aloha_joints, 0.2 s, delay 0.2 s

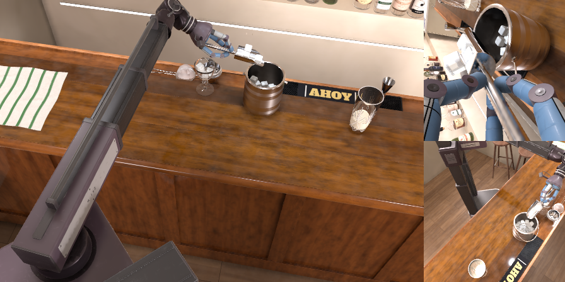R joints 50 196 196 -55 -86 -83, 442 -780 1296, -58 -58 -57, 52 28 -81, 7, tips 0 -18 146, 7 4 145, -7 4 146. Torso joints 957. Camera -516 -37 2383, 49 -35 -80, -57 -82 1
[0.872, 0.196, 0.196, -0.963, -1.501, -1.448, 0.05, 0.000, -0.018, 0.146, 0.007, 0.004, 0.145, -0.007, 0.004, 0.146, 0.957]

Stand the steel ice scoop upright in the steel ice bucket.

[0.904, 0.204, 0.204, -0.878, -1.480, -1.125, 0.11, 0.000, 0.003, 0.135, -0.016, -0.015, 0.124, 0.016, -0.016, 0.124, 0.957]
